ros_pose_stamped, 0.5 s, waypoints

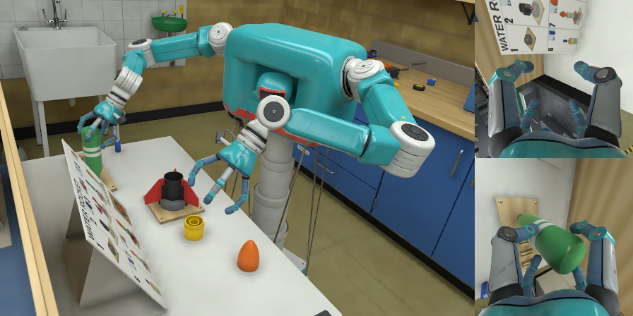R 534 -348 937, 59 -10 -80, 43 -80 42, 66, tips 0 -39 123, 40 0 123, 0 40 123, -40 0 123. L 584 228 1049, 62 -16 -77, -70 -55 -45, 82, tips 0 48 123, 47 0 123, 0 -48 123, -47 0 123. Base. Camera 1067 689 1512, -67 -56 -48, -67 74 9
right_pose: {position: {x: 0.5344, y: -0.3482, z: 0.9368}, orientation: {x: 0.906, y: 0.283, z: 0.280, w: 0.144}}
right_gripper: {position: 0.0656}
right_thumb: {thumb_x: 0.0000, thumb_y: -0.0390, thumb_z: 0.1230}
right_index: {index_x: 0.0401, index_y: 0.0000, index_z: 0.1229}
right_middle: {middle_x: 0.0000, middle_y: 0.0400, middle_z: 0.1231}
right_ring: {ring_x: -0.0396, ring_y: 0.0000, ring_z: 0.1232}
left_pose: {position: {x: 0.5843, y: 0.2283, z: 1.0486}, orientation: {x: -0.818, y: 0.465, z: -0.326, w: 0.089}}
left_gripper: {position: 0.0817}
left_thumb: {thumb_x: 0.0000, thumb_y: 0.0476, thumb_z: 0.1231}
left_index: {index_x: 0.0472, index_y: 0.0000, index_z: 0.1229}
left_middle: {middle_x: 0.0000, middle_y: -0.0475, middle_z: 0.1228}
left_ring: {ring_x: -0.0472, ring_y: 0.0000, ring_z: 0.1230}
base: {forward: 0.0000, left: 0.0000, turn_left: 0.000}

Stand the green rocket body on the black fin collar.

right_pose: {position: {x: 0.5344, y: -0.3483, z: 0.9368}, orientation: {x: 0.906, y: 0.283, z: 0.280, w: 0.144}}
right_gripper: {position: 0.0422}
right_thumb: {thumb_x: 0.0000, thumb_y: -0.0298, thumb_z: 0.1214}
right_index: {index_x: 0.0286, index_y: 0.0000, index_z: 0.1212}
right_middle: {middle_x: 0.0000, middle_y: 0.0284, middle_z: 0.1213}
right_ring: {ring_x: -0.0278, ring_y: 0.0000, ring_z: 0.1213}
left_pose: {position: {x: 0.5844, y: 0.2283, z: 1.0486}, orientation: {x: -0.818, y: 0.465, z: -0.326, w: 0.088}}
left_gripper: {position: 0.0820}
left_thumb: {thumb_x: 0.0000, thumb_y: 0.0475, thumb_z: 0.1231}
left_index: {index_x: 0.0478, index_y: 0.0000, index_z: 0.1229}
left_middle: {middle_x: 0.0000, middle_y: -0.0479, middle_z: 0.1228}
left_ring: {ring_x: -0.0475, ring_y: 0.0000, ring_z: 0.1230}
